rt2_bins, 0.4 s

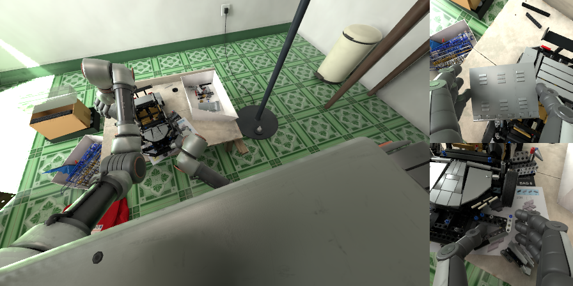R 532 21 38, 69 25 -68, 40 -91 6, 46, tips 0 -33 145, 23 30 146, 0 30 146, -23 30 146. L 732 256 148, 33 27 -91, 49 -87 -8, 119, tips 0 66 144, 23 -71 147, 0 -71 147, -23 -57 148. Base. Camera 112 -22 660, 46 -16 -87, -34 -94 0

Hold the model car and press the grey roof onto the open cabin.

0 128 128 128 128 128 128 163 128 128 128 128 128 128 128 128 128 128 128 128 129 89 130 128 129 70 44 128 128 128 128 128 128 128 128 128 128 128 128 128 128 128
